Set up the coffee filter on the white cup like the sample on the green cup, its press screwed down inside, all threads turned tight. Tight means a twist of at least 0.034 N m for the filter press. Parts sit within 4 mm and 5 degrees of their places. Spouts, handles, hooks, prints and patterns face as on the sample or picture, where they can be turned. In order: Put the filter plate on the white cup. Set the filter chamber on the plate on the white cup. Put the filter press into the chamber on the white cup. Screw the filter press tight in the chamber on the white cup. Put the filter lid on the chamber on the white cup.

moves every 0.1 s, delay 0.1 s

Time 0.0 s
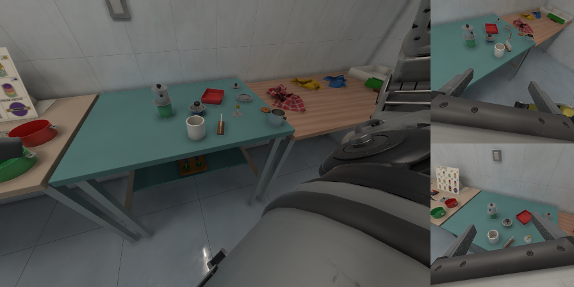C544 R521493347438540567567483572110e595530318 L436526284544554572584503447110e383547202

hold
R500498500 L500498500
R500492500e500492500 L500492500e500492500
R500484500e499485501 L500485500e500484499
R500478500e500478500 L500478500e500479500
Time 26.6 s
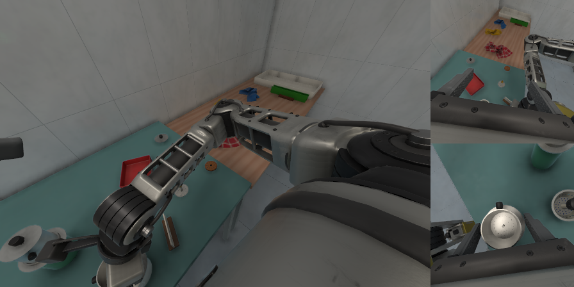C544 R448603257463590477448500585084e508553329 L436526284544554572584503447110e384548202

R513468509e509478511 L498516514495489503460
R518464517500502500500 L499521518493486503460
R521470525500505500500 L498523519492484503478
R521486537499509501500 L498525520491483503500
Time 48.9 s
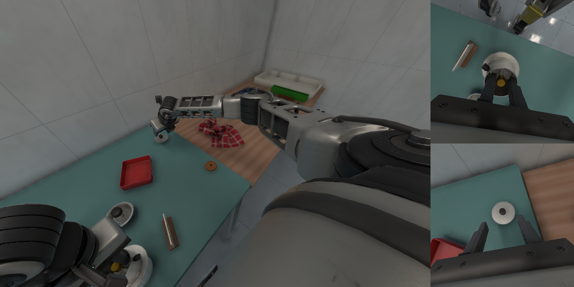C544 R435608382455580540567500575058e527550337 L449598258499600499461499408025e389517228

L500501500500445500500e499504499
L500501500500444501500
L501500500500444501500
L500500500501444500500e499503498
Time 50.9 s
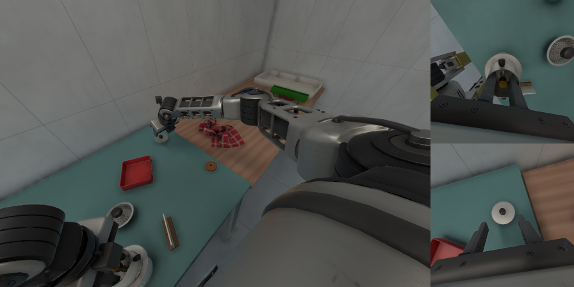C544 R435608382455580540567500575058e527550337 L449598258500600500483500599025e387526225

L500500500500501500483
L500500500
hold
hold
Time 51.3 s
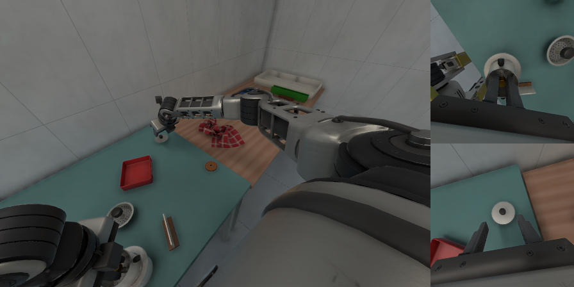C544 R435608382455580540567500575058e527550337 L449598258500600499484500599015e387526225

L500500500500501500500
L500503500500507500500
L500505500500517500500
L500506500500533500500e502498503
L500506500500547499500e502497502
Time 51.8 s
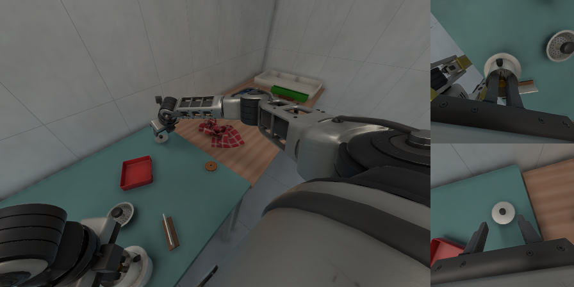C544 R435608382455580540567500575058e527550337 L449598258500600500496500600015e387526226

L500506500500554499500e501498501
L499506499499555500500e502498503
L499506499499555500500e502498503
L499506499499555500500e502498503
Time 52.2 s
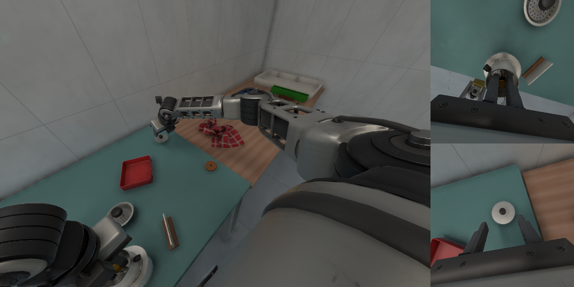C544 R435608382455580540567500575058e527550337 L449598258500600500565500576015e388523226

L499506498499555500500e502498503
L499506498499555500500e501498502
L499506498499555500500e501498502
L499506498499555500500e501498502
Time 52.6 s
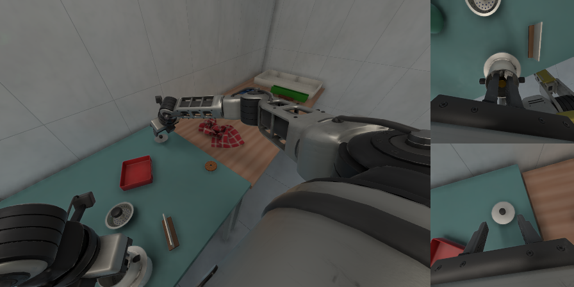C544 R435608382455580540567500575058e527550337 L449598258500600500600500496015e388520227

L499506499499555500500e502498503
L499506499499555500500e502498503
L498506499499555500500e501498502
L498506499499555500500e501498502
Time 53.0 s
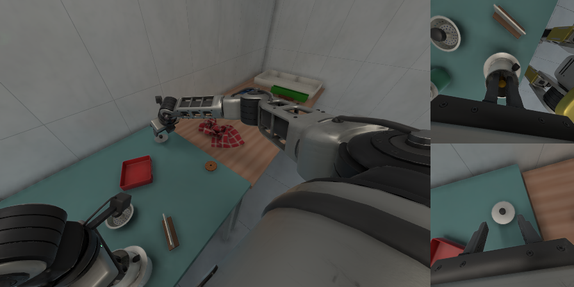C544 R435608382455580540567500575058e527550337 L449598258500600500566500425015e389518227

L499506499499555500500e502498503
L499506499499555501500e502499504
L499506499499555501500e502499504
L499506499499555500500e502498503
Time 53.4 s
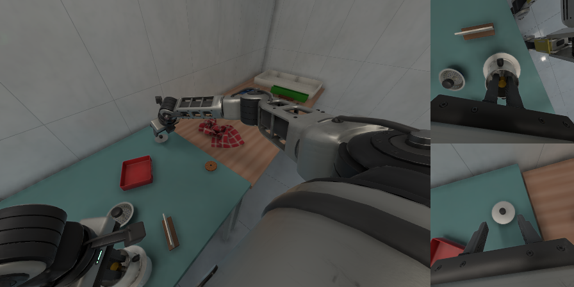C544 R435608382455580540566500575058e527550337 L449598258500600500491500400015e390516228

L499506499499555500500e502498503
L499506500499555500500e503499504
L499506500499555500500e503499504
L499506499499555500500e502499503
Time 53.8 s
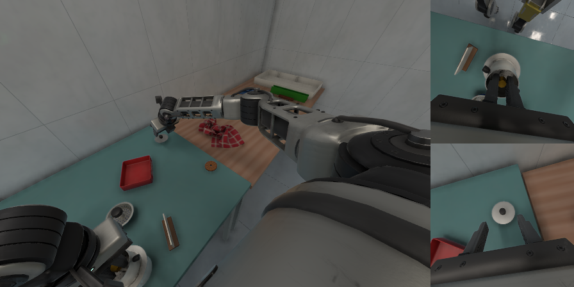C544 R435608382455580540567500575058e527550337 L449598258500600500429500430015e390514228

L499506499499556500500e502499503
L500506499499555500500e502499504
L500506499499555500500e502500504
L500506499499555500500e501500503
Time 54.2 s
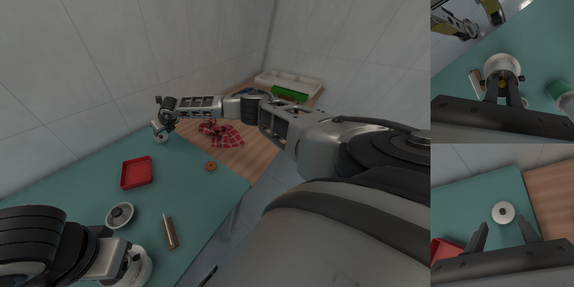C544 R435608382455580540567500575058e527550337 L449598258500600500400500504015e391512229

L499506499499555500500e502499503
L499506499499552500500e502499503
L500506499499533500500
hold
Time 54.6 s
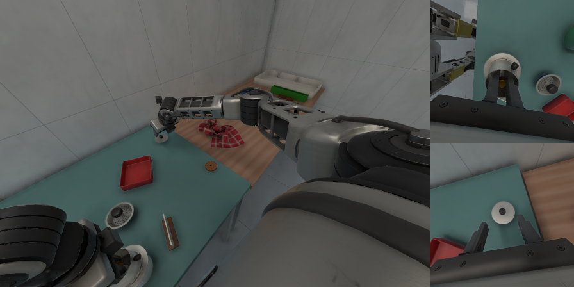C544 R435608382455580540567500575058e527550337 L449598258500600500437500578015e391511229

hold
hold
L500503498499501500510
L500501498499497500500
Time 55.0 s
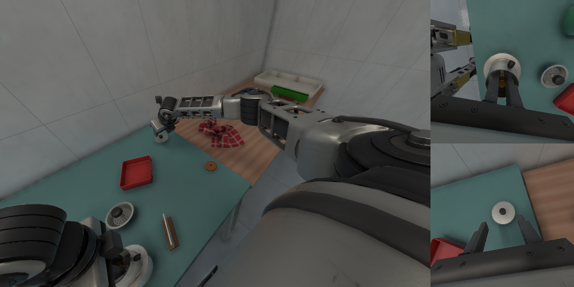C544 R435608382455580540567500575058e527550337 L449598258500600500441500581024e392511229

L500500499500479501500
L500499500500460501500
L500500500500451500500e500501500
L499500500500449500500
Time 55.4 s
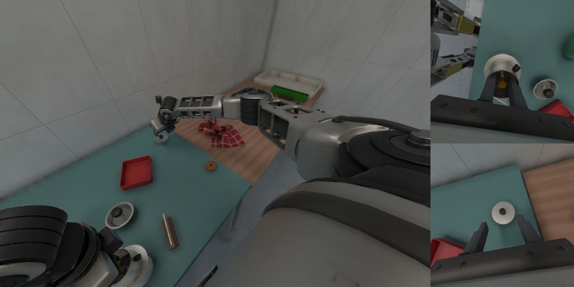C544 R435608382455580540567500575058e527550337 L449598258500600500410500543025e391511229

L499500500500449500500
L500500500500448500500
L500500500500448501500e500502501
L500500500500449501500
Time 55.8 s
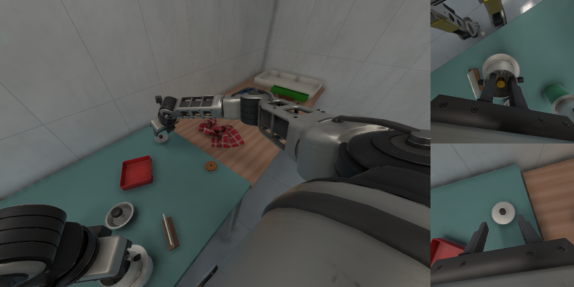C544 R435608382455580540567500575058e527550337 L449598258500600499402500478025e391513228

L500500500501449500500
L500500500501449500500e499502499
L500501500500449500500
L500501501500449500500
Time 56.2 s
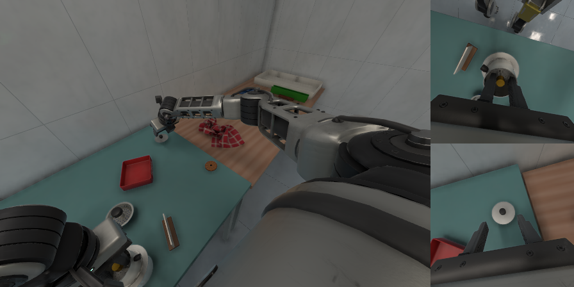C544 R435608382455580540567500575058e527550337 L449598258499600500444499417025e391514228

L500500500500449500500
L500500500500452500500e500501500
L500500500500470500500
L500500500500489501500
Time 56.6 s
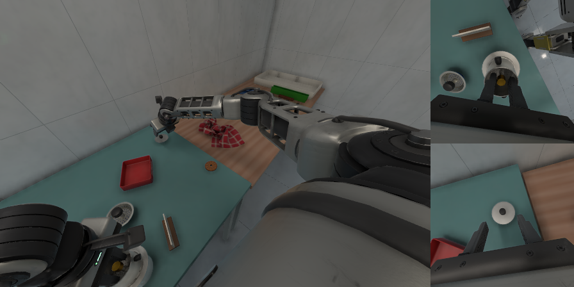C544 R435608382455580540567500575058e527550337 L449598258500600499514499401025e390515228

hold
hold
L500500500500500500483
hold
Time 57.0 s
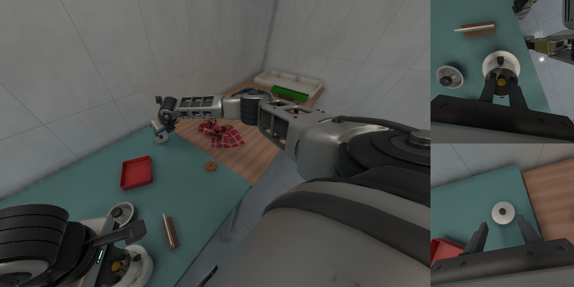C544 R435608382455580540567500575058e527550337 L449598258499600499516499401025e390515228

hold
hold
L500501500500502500500
L500504500500508500500
L500507500500517499500
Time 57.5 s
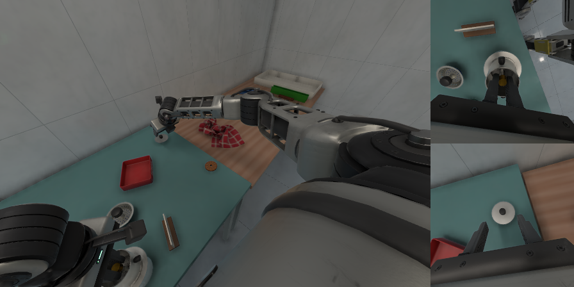C544 R435608382455580540567500575058e527550337 L449598258499600499513499401015e390515229

L500508500500529499500
L500508500500539499500
L500508499499543500500e502500504
L500508499499544500500e502499504
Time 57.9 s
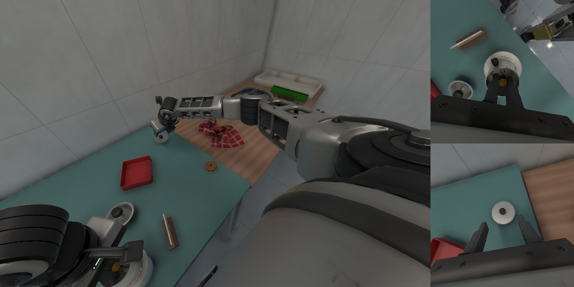C544 R435608382455580540567500575058e527550337 L449598258499600500468500405015e390514229

L500508499499545499500e502500503
L499508498499545500500e501500503
L499508498499545500500e501501503
L499507498499543500500e501501502
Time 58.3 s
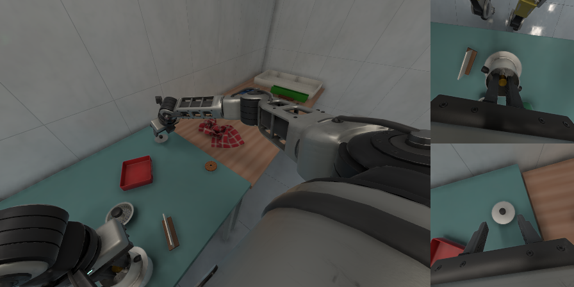C544 R435608382455580540567500575058e527550337 L449598258499600501422500438015e391513229

L499504498499534500500e501499501
L499501498499526500500
L499501499499529500500
L500501499499536500500
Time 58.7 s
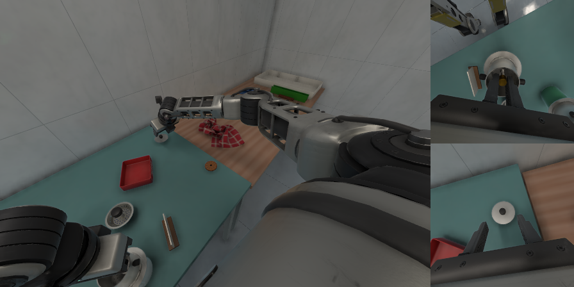C544 R435608382455580540567500575058e527550337 L449598258500600500401500490015e391511229

L500501499499539500500
L500501500499538500500e501497502
L499504500500531500500
L500507500500523500500
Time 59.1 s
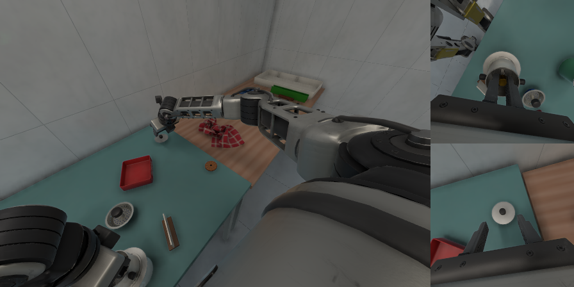C544 R435608382455580540567500575058e527550337 L449598258500600500410500543015e392511229

L500508499499521500500
L499508499499520500500
L499508499500513500500
hold
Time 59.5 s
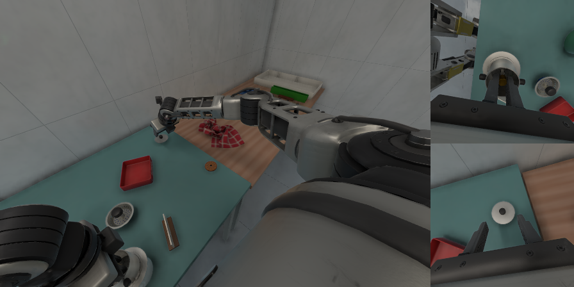C544 R435608382455580540567500575058e527550337 L449598258500600500427500568015e392511229

hold
L499504499499500500500
L499501499499500500510
L499500499
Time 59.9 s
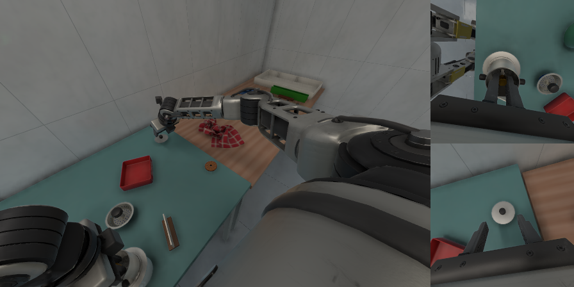C544 R435608382455580540567500575058e527550337 L449598258500600500428500569015e392511229

hold
hold
hold
hold
R495509505 L500486500
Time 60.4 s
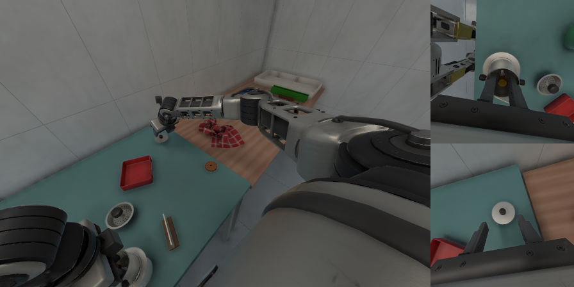C544 R435608382455580540567500575058e527550337 L449598258500600500428500569025e392510229

R490518510 L498472501500499500500e501480488
R486523511 L489464505501494501500e499476478
R486523512501500501480 L480463510501490501500e496480472
R488521510 L473464513501487501500
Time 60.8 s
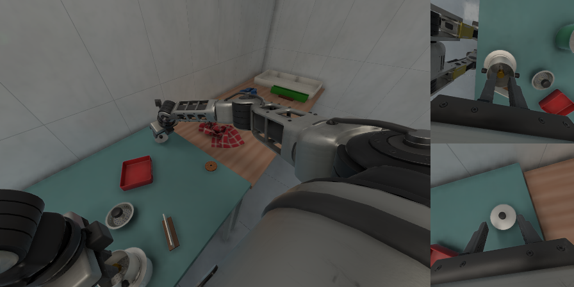C544 R432614385455580539566500575058e520553335 L447588258499600500425499567025e392504224

R491516509 L468467515501486501540
R494511506 L466469516502485502540
R497507503 L465470516502485502540
R498504502 L465470516502486501540
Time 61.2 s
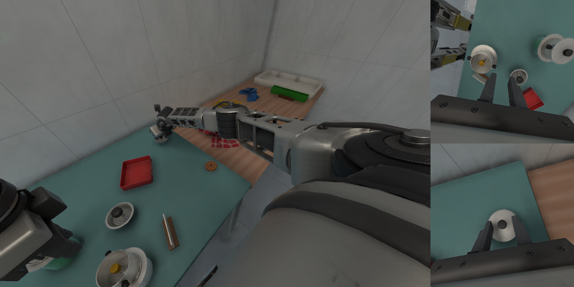C544 R428622389455580540566500575038e510557329 L432572265497600502412496547025e390499209

R499501501500500500473 L465470516502486501540e502492487
R500500500 L467471516501486502513
L470473515501487502500
L476479512502490501500
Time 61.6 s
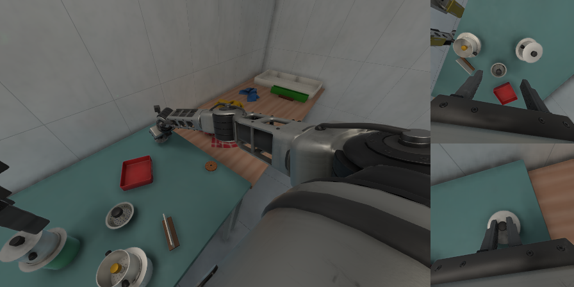C544 R427622389455580540566500575016e509557329 L418559272495600503404494528076e390496205

L482486508502493501500
R500500500500500500493 L490492504
hold
hold
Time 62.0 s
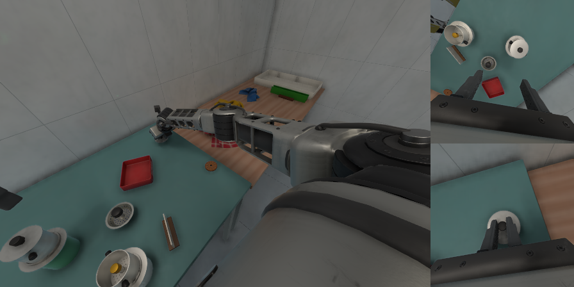C544 R427622389455580540566500575016e509557328 L411553275494600505402493520076e390495204

hold
R500488492500497500500
R501477482500493500500
R504473471500488500500
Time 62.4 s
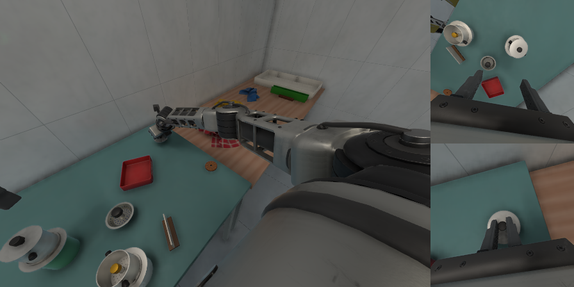C544 R427618386453580538563500578016e515555332 L411553275493600505402492520076e390495204

R505477462500484500500
R505480457500482500500
R505483455499481500500
R505485454499481500500
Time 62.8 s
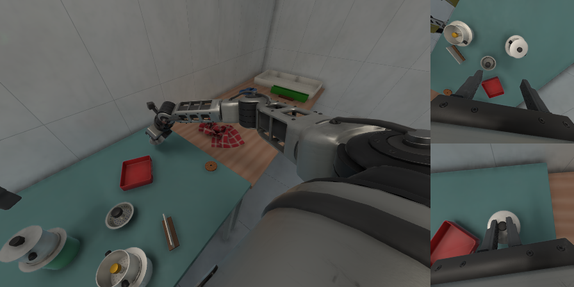C544 R430609369445579525542500591016e529551337 L411553275493600505402492520076e390495205

R505487454499482500500
R505488454500482499500
R506488453500481500500
R506488453499481500500
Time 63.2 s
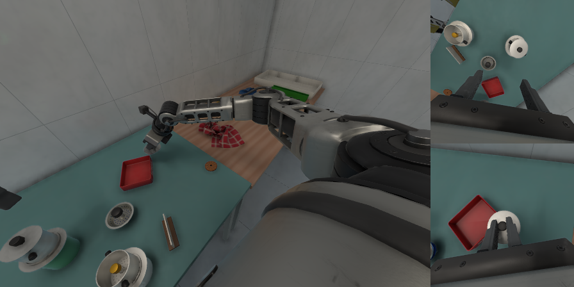C544 R432604351441580512519499598016e535550338 L411553275493600505402492520076e390495204

R506488453499482500500e509494502
R506488454500482500500e506493502
R507489454500482500500e505493502
R507489454499482500500e502496501
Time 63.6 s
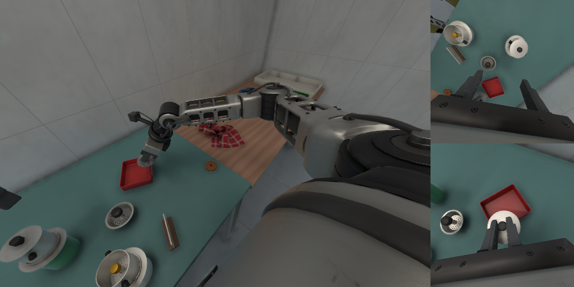C544 R435598329440580493489500599016e540547340 L411553275493600505402492520076e390495205

R507488454499482500500
R507488454500482500500
R507488454500482500500
R507488453499482500500
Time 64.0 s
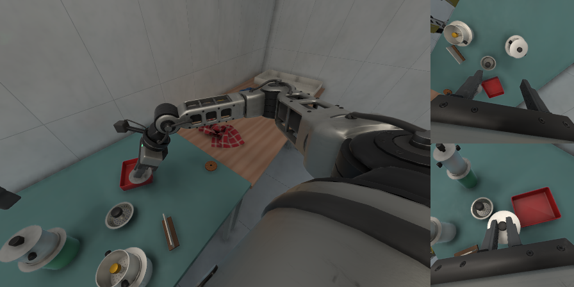C544 R439593309444580478463500593016e539546340 L411553275493600505402492520076e390495204

R507488454499482500500
R508488455500482500500
R508488455500482500500
R508489456500482500500e482495499
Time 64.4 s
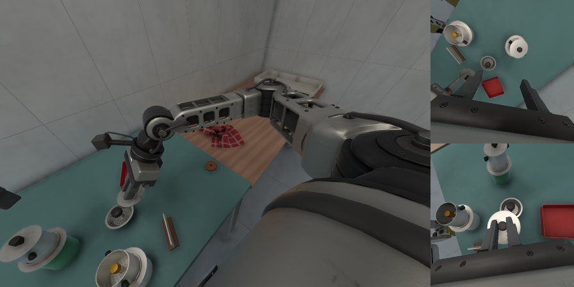C544 R442587289452580463439500580016e534545340 L411553275493600505402492520076e390495204

R507490458500483500500
R506492466500487500500
R505493476499491500500
R503496488499495500500
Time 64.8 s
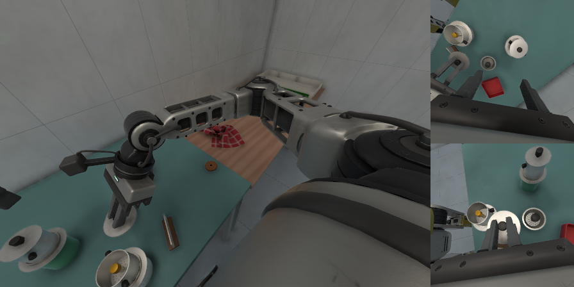C544 R445584274460580454425500566016e528544339 L411553275493600505402492520076e390495205

R501499496
hold
hold
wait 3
R501500486
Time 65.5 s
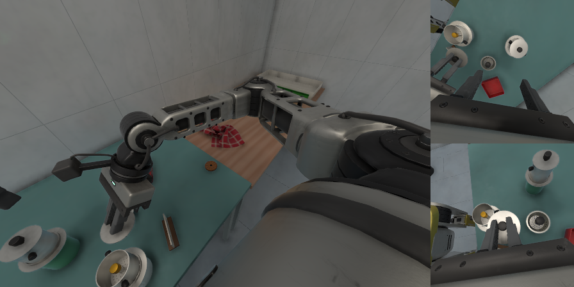C544 R445584273461579453424500565016e527544339 L411553275493600505402492520076e390495205

R503501471
R504502464501500500500
R504504467
R503508476
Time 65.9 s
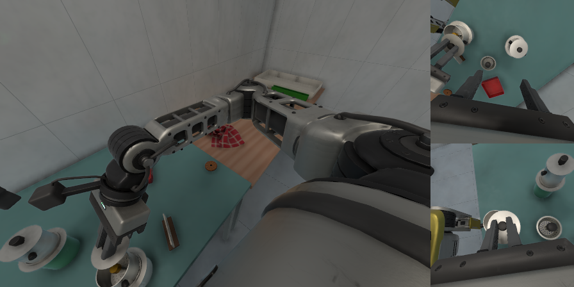C544 R447584262461580454424500565016e521544337 L411553275493600505402492520076e390495205

R502510486
R502509494
R501508498
R500507500
